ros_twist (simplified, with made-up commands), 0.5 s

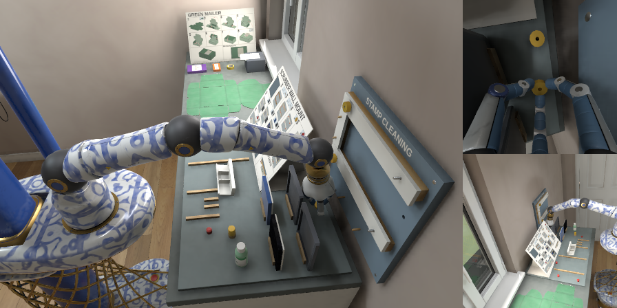R 746 -12 66, 20 10 -97, 76 -65 9, 20, tips 0 -18 146, 16 10 146, -15 9 146. Base. Camera 460 -555 801, 3 74 -67, 100 -8 -4

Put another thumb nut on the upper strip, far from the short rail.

twist: {linear: {x: -0.022, y: -0.010, z: 0.108}, angular: {x: 0.25, y: -0.02, z: -0.25}}
gripper: {position: 0.005}
thumb: {thumb_x: 0.000, thumb_y: 0.000, thumb_z: 0.000}
index: {index_x: 0.001, index_y: -0.002, index_z: -0.001}
middle: {middle_x: 0.000, middle_y: 0.000, middle_z: 0.000}
cmd_vel: {linear: {x: 0.000, y: 0.000}, angular: {z: 0.000}}
